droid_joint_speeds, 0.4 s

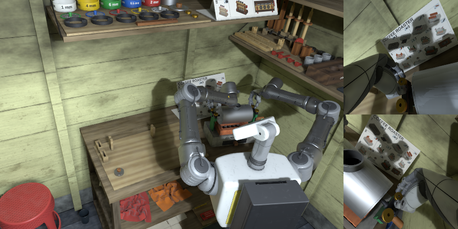R joints 93 68 -88 91 87 -50 30, 771 -312 228, -1 0 -100, 96 30 -1, 19, tips 15 31 134, 26 66 136, 7 66 135, -11 44 65. L joints 112 26 -101 84 80 -79 111, 738 -29 227, 0 1 -100, -88 -48 -1, 19, tips 16 -32 134, 26 -66 135, 7 -67 135, -11 -44 63. Torso joints 647. Base. Camera -679 480 1202, 81 -14 -58, -12 -99 7

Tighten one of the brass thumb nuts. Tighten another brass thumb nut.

[0.14, -0.25, -0.21, 0.12, -0.72, -0.95, 2.29, 0.97, 0.000, 0.002, -0.002, 0.000, -0.003, -0.002, 0.000, -0.002, -0.002, 0.000, 0.002, -0.007, -0.21, 0.46, 0.15, 0.31, -0.16, 1.07, -1.74, 0.96, 0.000, 0.003, -0.001, 0.000, 0.000, 0.000, 0.001, 0.003, -0.001, 0.000, -0.002, -0.005, 0.002, 0.000, 0.000, 0.000]
